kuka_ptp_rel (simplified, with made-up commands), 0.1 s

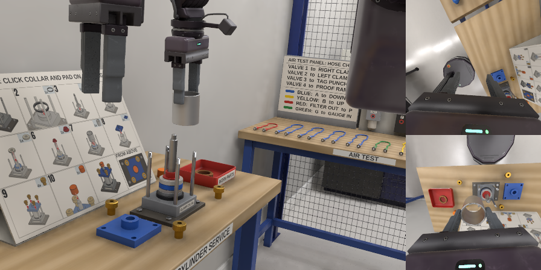R joints 121 20 -120 99 -72 24 -21, 484 -108 240, 1 -9 -100, -9 99 -9, 56. L joints 147 61 -132 127 -83 25 29, 378 276 292, 0 0 -100, 88 -48 0, 62. Torso joints 787. Base. Camera 26 678 358, 45 -87 -21, -88 -48 8

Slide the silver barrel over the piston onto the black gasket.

R: PTP_REL {A1 -1.79, A2 -2.52, A3 1.10, A4 -1.63, A5 -0.49, A6 -0.89, A7 2.01}
R: GRIP(46.5)
L: PTP_REL {A1 -0.16, A2 -0.04, A3 -0.04, A4 0.05, A5 0.17, A6 -0.16, A7 0.12}
SET_torso({t1 1.2})
